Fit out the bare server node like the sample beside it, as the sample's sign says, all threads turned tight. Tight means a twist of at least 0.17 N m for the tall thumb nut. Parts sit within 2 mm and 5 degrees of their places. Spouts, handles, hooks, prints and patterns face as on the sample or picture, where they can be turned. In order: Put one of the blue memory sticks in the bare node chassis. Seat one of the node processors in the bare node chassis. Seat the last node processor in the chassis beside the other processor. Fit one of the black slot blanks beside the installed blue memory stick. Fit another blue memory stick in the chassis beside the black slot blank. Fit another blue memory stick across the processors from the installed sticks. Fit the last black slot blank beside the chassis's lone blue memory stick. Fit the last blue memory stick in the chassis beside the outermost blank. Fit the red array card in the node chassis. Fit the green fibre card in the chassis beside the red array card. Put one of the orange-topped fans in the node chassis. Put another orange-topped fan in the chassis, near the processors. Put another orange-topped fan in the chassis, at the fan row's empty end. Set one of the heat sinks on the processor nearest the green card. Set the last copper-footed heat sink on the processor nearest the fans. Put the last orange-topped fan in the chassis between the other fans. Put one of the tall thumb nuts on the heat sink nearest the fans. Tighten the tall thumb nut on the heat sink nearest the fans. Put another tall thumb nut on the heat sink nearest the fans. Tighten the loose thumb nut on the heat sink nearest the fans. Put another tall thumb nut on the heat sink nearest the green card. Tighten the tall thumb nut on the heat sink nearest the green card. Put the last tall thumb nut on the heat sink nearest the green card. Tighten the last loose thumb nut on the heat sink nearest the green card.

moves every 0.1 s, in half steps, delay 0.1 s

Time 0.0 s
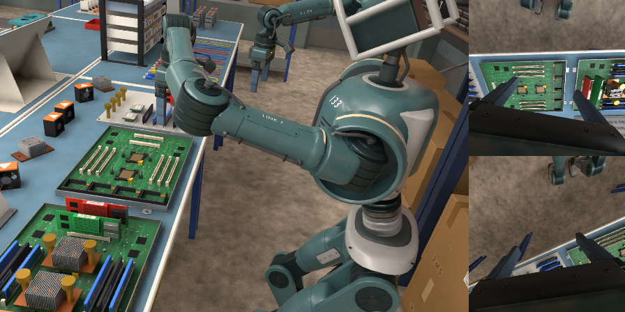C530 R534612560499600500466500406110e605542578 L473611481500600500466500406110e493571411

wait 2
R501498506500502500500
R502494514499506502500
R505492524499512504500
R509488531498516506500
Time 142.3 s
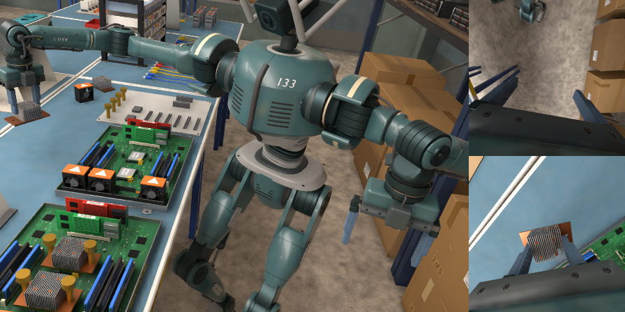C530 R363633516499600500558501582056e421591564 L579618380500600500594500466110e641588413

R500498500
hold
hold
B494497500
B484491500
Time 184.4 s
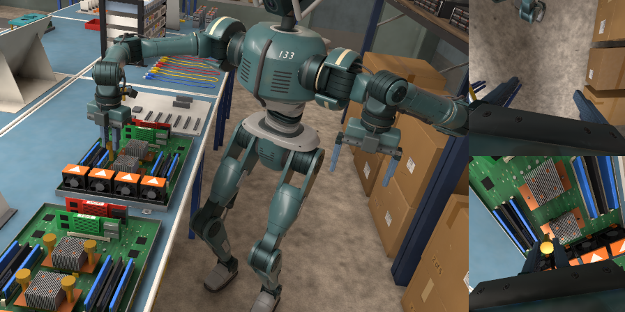C530 R429647495500600501595500469024e425598571 L587618441500600500594500466110e649588475

R501512498499498502500
R500504500
hold
hold
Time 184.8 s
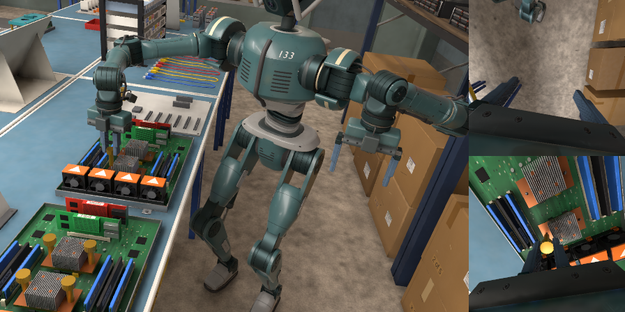C530 R429650494499600500596501471024e426600570 L587618441500600500594500466110e649588475

R500502503500486500500
R500506503502472501500
R500510500502480501500
R500510500
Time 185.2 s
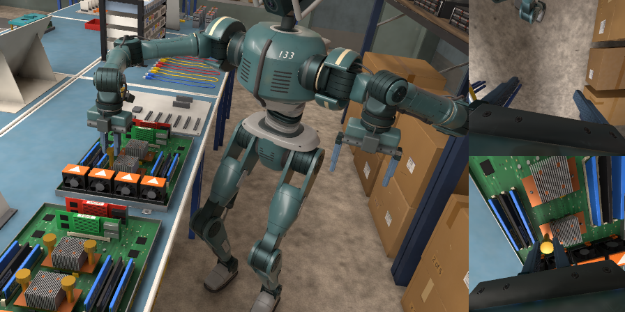C530 R429651495499600501599501484024e426600570 L587618441500600500594500467110e649588475

R500512500
R500510500500500500500
R500506500
hold
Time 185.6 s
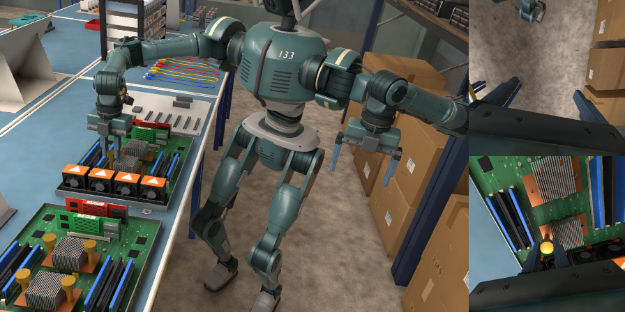C530 R429653495499600501599501484024e426601570 L587618442500600500594500466110e649588475

hold
R500502500500546500500
R500502500499592502500
R500502500499608502500
R500502500500608500500
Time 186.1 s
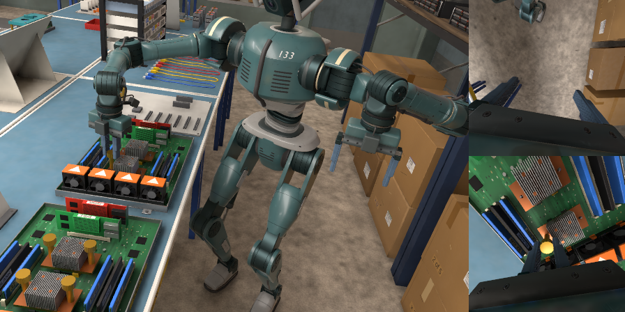C530 R429653495499600501588501452024e426601570 L587618441500600500594500467110e649588475

R500502500500608500500e500500500
R500502500499608502500
R500502500500608503500
R500502500500608500500
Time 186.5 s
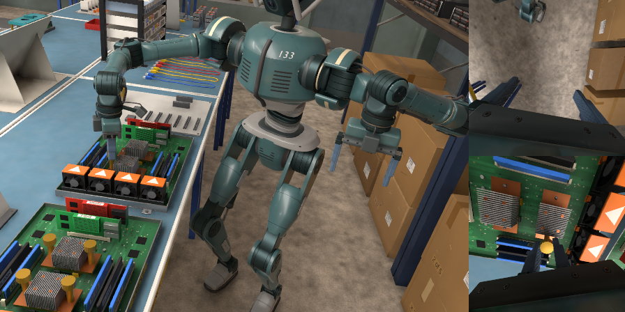C530 R430653495499600500525501403024e426602570 L587618441500600500594500467110e649588475

R500502500500608500500
R500502500500610500500
R498502499500610500500
R498502499500608500500
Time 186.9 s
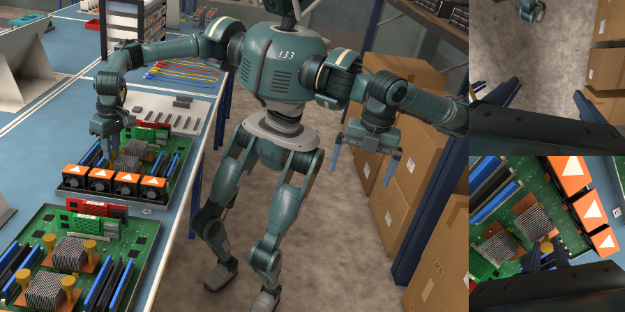C530 R430653494499600500438500422024e426603570 L587618441500600500594500466110e649588475

R500502500499608502500
R500502500499610502500
R500502500500610500500
R500502500500608500500
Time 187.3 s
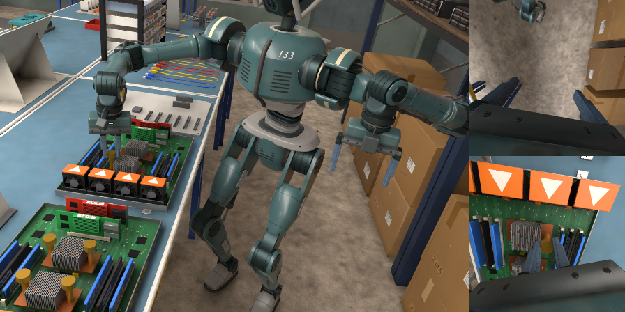C530 R429653494499600500402499483024e427605570 L587618441500600500594500466110e649588475

R500502500499608502500
R500502500500608503500
R500502500502608501500
R500502500499610502500
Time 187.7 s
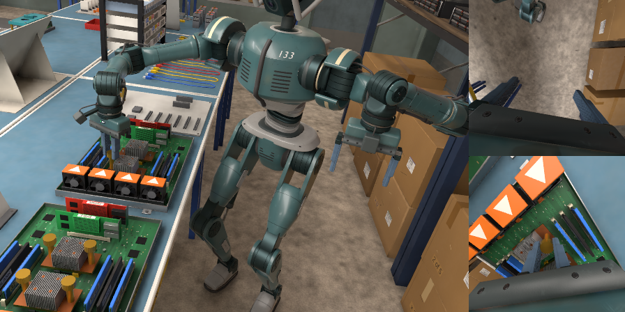C530 R429653494499600500420499560024e427606569 L587618441500600500594500466110e649588475

R500502500499610502500
R500500500500608500500
R500500500500608500500
R500500500500608500500
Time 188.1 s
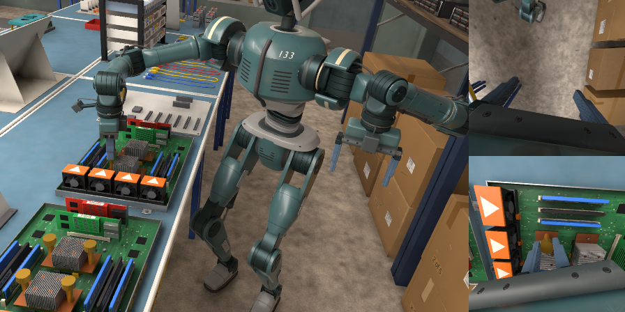C530 R429653495499600500490499599024e428608569 L587618441500600500594500467110e649588475

R500500500500608500500
R500500500499610502500
R500500500499610502500
R500500500500602500500
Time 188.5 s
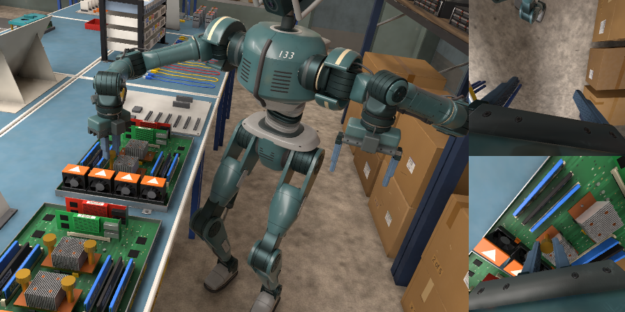C530 R429653495499600501574500568024e428611569 L587618441500600500594500467110e649588475

R500500500500562500500
R498500499499522502500
hold
hold
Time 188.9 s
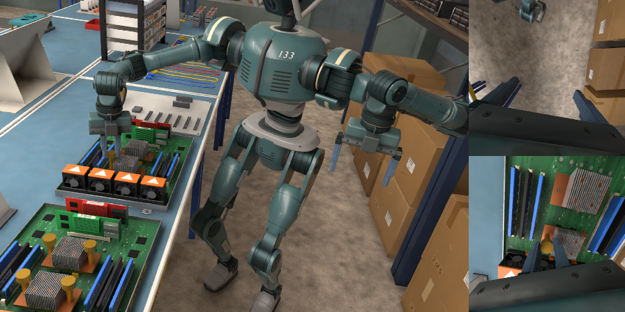C530 R429653495499600501594501535024e429612569 L587618441500600500594500466110e649588475

R498500499500454500510
R498500499500408500507
R500500500500390500500
R500500500500390500500
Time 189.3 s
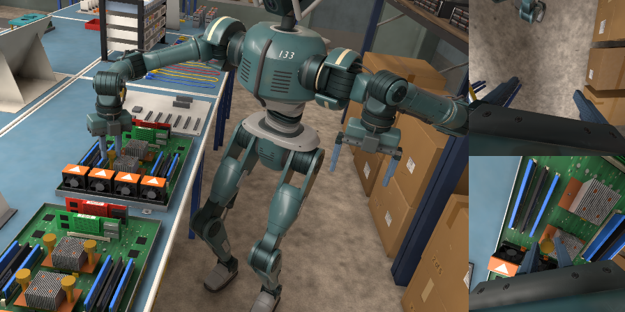C530 R429653495499600501577500564033e428611569 L587618441500600500594500466110e649588475

R500500500500390500500
R500500500500392500500
R500500500500392500500
R501500498500390500500
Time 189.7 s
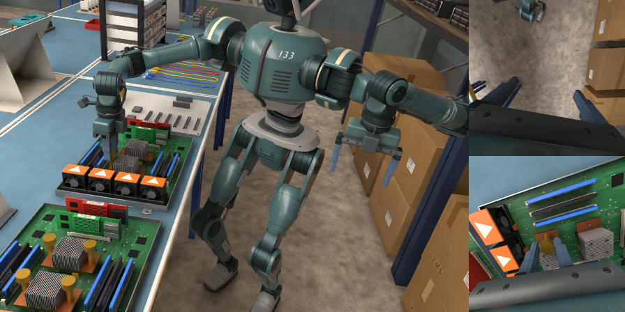C530 R429653495499600501505500600031e428609569 L587618441500600500594500466110e649588475

R500500500500390500500
R500500500500390500500
R500500500500390500500
R500500500501392498500
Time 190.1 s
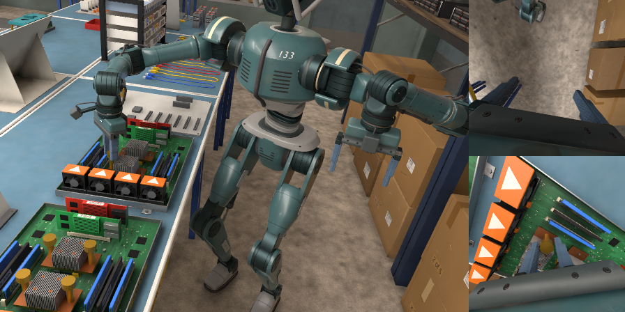C530 R429653494499600500429499571031e427607570 L587618441500600500594500466110e649588475

R500500500501392498500
R502500501500390500500
R500498500500390500500
R500498500500392500500
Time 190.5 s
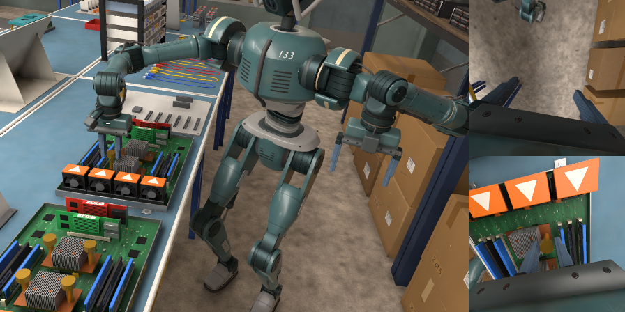C530 R429653495499600501401499485031e427605570 L587618441500600500594500466110e649588475

R500500500500392500500
R500500500500390500500
R500500500500390500500
R500500500501390498500
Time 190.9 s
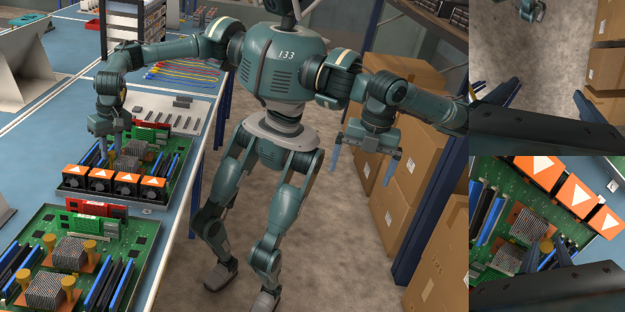C530 R429653494499600500444500417031e426603570 L587618441500600500594500467110e649588475

R500500500501390498500
R500500500500392500500
R500500500500392500500
R500500500500390500500
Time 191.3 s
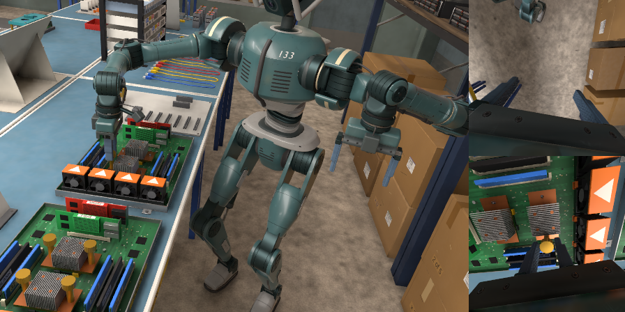C530 R429653494499600501513501401031e426602570 L587618441500600500594500466110e649588475

R500500500500390500500
R500500500500392500500
R500500500501392498500
R500500500501406498469
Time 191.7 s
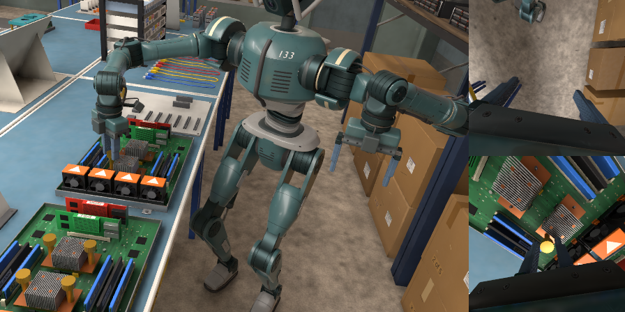C530 R429653495499600500587501451031e426601570 L587618441500600500594500466110e649588475

R500500500500482500500
R500500500499564502500
R500500500500602503500
R500500500502610501500
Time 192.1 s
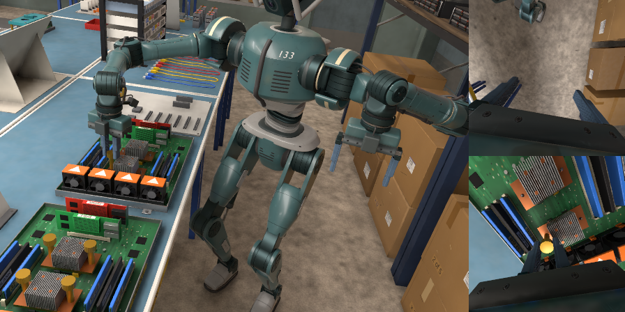C530 R429653494499600500590501456024e426601570 L587618441500600500594500467110e649588475

R500500500500610500500
R500500500499608502500
R500500500499610502500e500498497
R500500500500610500500
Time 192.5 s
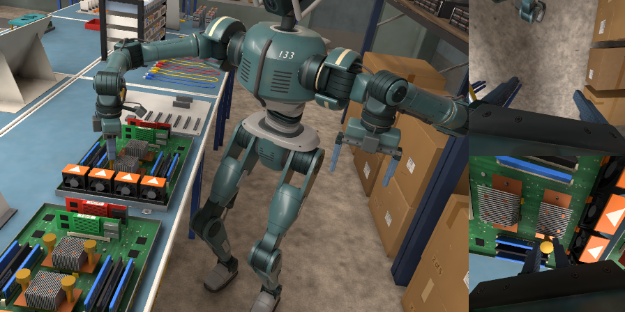C530 R429653494499600501528501404024e426602570 L587618441500600500594500466110e649588475

R500500500500610500500
R500500500500610503500
R500500500500608503500
R500500500500608500500
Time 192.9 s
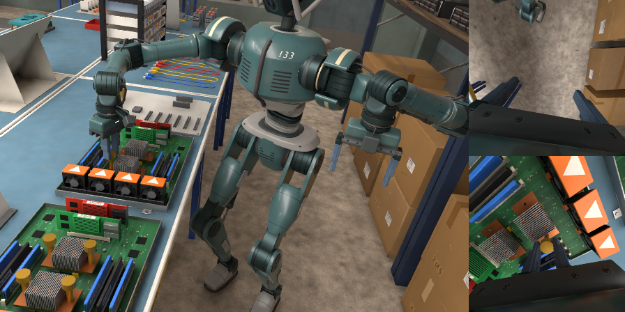C530 R429653494499600501448500415024e426603570 L587618441500600500594500467110e649588475

R500500500499610502500
R500500500499610502500
R500500500499608502500
R500500500499610502500
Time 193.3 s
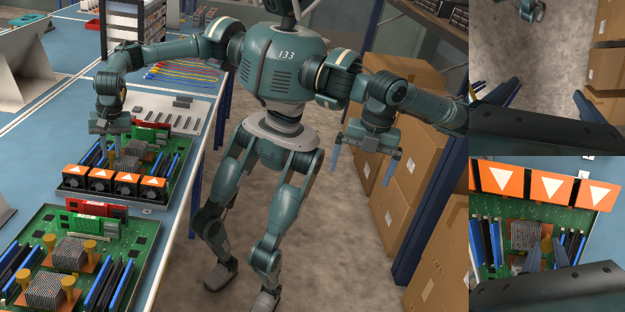C530 R429653495499600501402499481024e427604570 L587618441500600500594500466110e649588475

R500500500499610502500
R500500500500610503500
R500500500500610503500
R500500500500608503500
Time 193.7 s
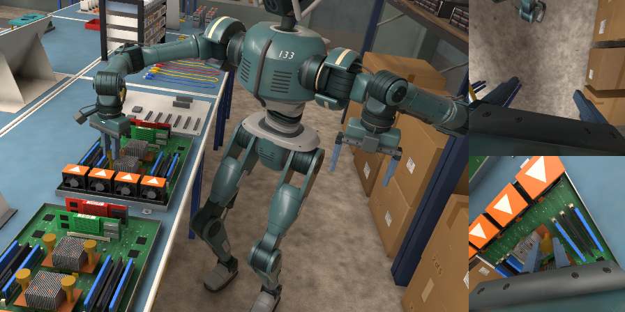C530 R429653495499600501420499559024e427606570 L587618441500600500594500466110e649588475

R500500500500608503500
R500500500500610503500
R500498500500610500500
R500498500500608500500
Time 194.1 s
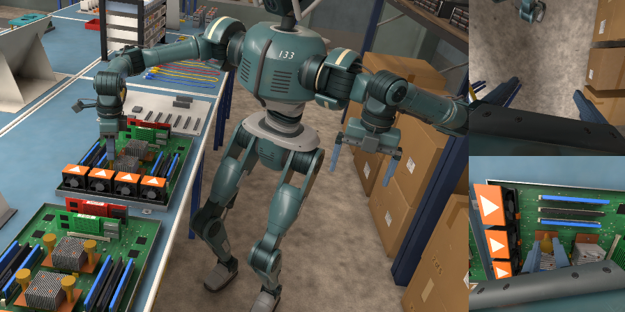C530 R429653495499600500500500600024e428608569 L587618441500600500594500466110e649588475

R500498500500608500500
R500498500499610502500
R498498499499610502500
R498498499499602502500
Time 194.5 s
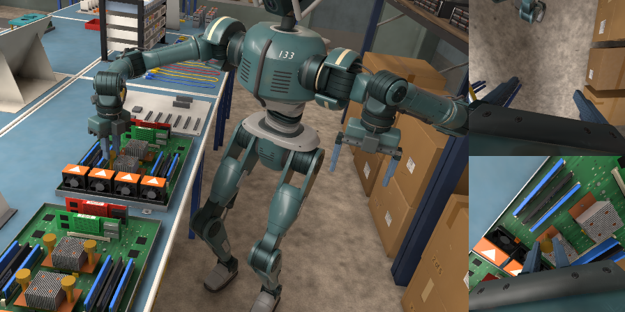C530 R429653495499600501566500575024e428610569 L587618441500600500594500467110e649588475

R498498499499564502500
hold
R498498499499504502500
hold
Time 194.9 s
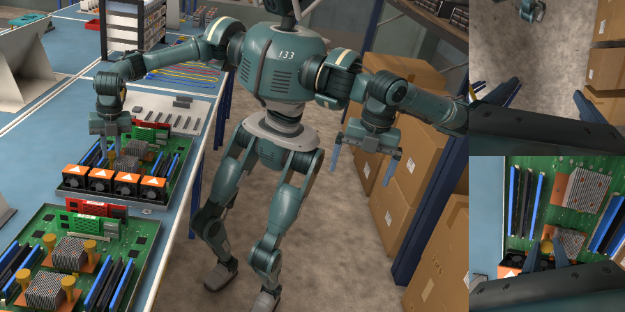C530 R429653495499600501594500535024e429612569 L587618441500600500594500466110e649588475

hold
R498498499500454500510
R500498500500408500507
R500500500500390500500
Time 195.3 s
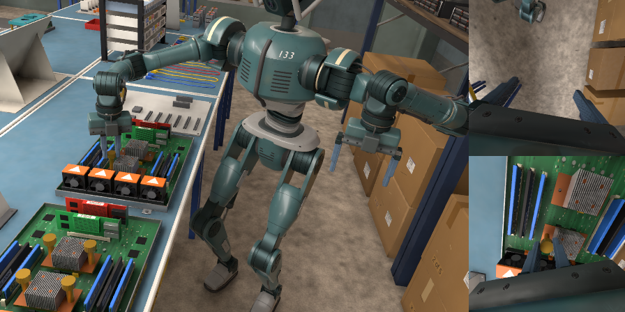C530 R429653494499600501588500547026e428611569 L587618441500600500594500466110e649588475

R500502500500390500500
R500502500500390500500
R500500500500390500500
R502500501500390500500
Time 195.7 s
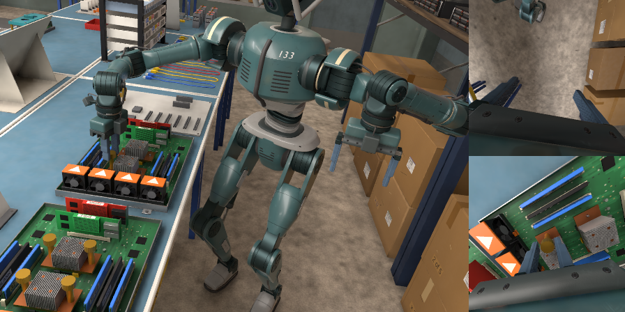C530 R429653494499600501525500597031e428609569 L587618441500600500594500466110e649588475

R500500500500390500500
R500500500500390500500
R500500500500392500500
R500500500500392500500
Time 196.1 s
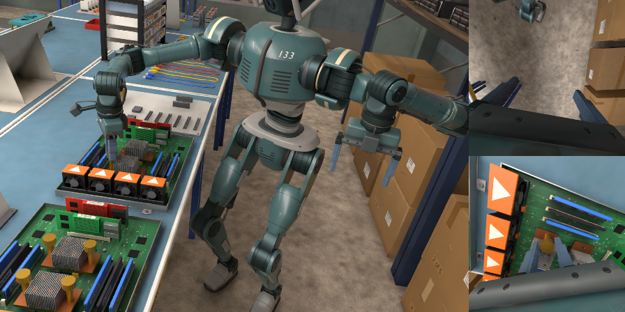C530 R429653494499600500445499584031e427607569 L587618441500600500594500467110e649588475

R500500500500390500500
R499500502500390500500
R500500500501392498500
R500500500501392498500
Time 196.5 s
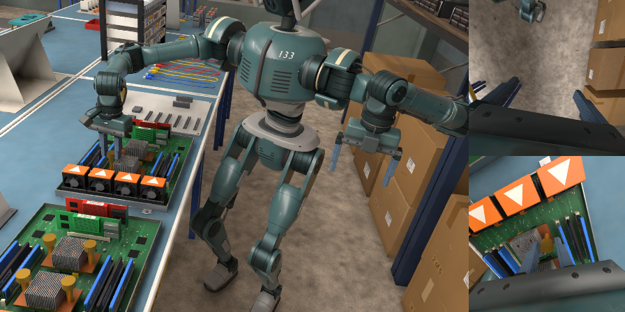C530 R429653495499600500400499506031e427605570 L587618441500600500594500467110e649588475

R500500500500390500500
R500500500500390500500
R500500500500392500500
R500500500500392500500
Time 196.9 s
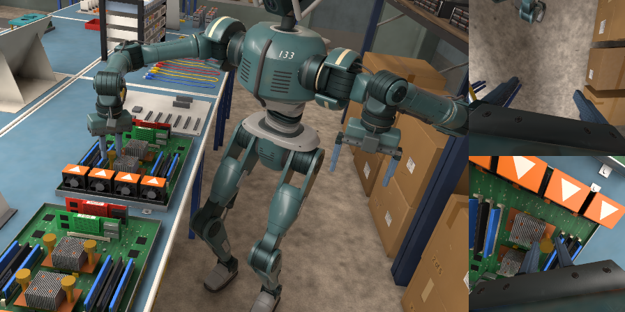C530 R429653495499600501421500438031e426604570 L587618441500600500594500467110e649588475

R500500500500390500500
R500500500500390500500
R500500500501390498500
R500500500501390498500
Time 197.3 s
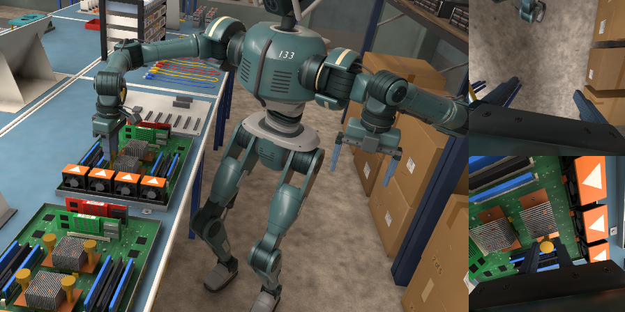C530 R429653494499600500492500400031e426602570 L587618441500600500594500466110e649588475

R500500500500390500500
R500500500500392500500
R500500500500392500500
R500500500500390500500
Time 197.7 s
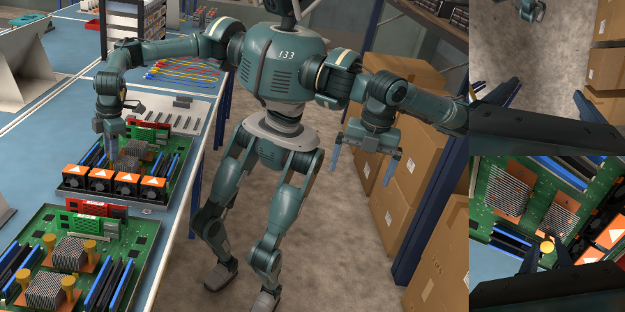C530 R429653495499600500575501434031e426601570 L587618441500600500594500466110e649588475

R500500500500406500469
R500500500500482500500
R500500500500564500500
R500500500500602500500
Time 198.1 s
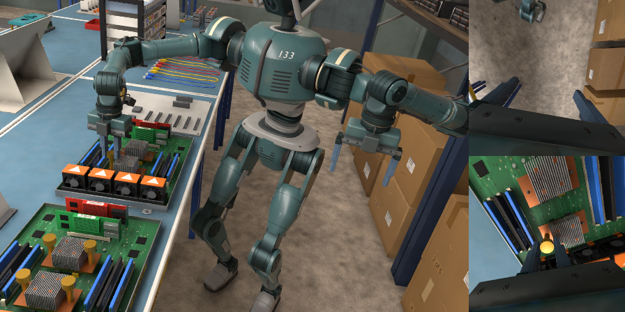C530 R429653494499600500594501465024e426601570 L587618441500600500594500467110e649588475

R500500500500610500500
R500500500500610500500
R500500500500610500500
R500500500500610500500
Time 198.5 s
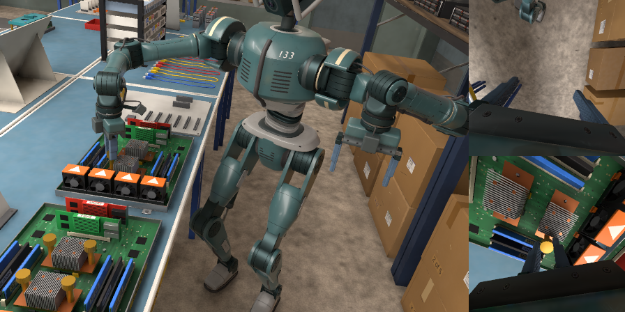C530 R429653494499600500538501407024e426602570 L587618441500600500594500467110e649588475

R500500500500610500500e500500500
R500500500500610500500
R500500500500608500500
R500500500500610500500
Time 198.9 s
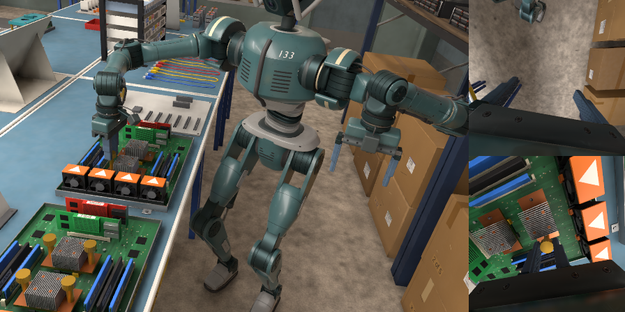C530 R429653494499600500467500406024e426602570 L587618441500600500594500466110e649588475

R500500500502610501500
R500500500502610501500
R500500500499608502500
R500500500499608502500
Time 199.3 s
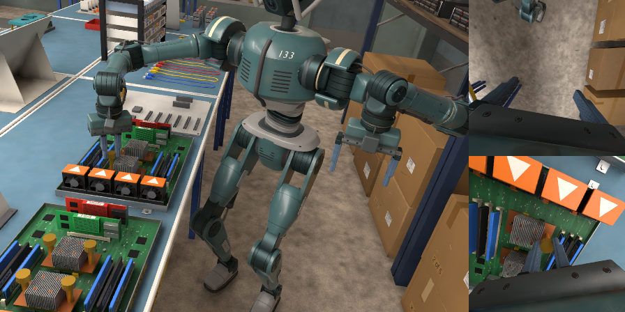C530 R429653495499600501404499471024e427604570 L587618441500600500594500466110e649588475

R500500500499610502500
R500500500499610502500
R500500500499610502500
R500500500500608503500
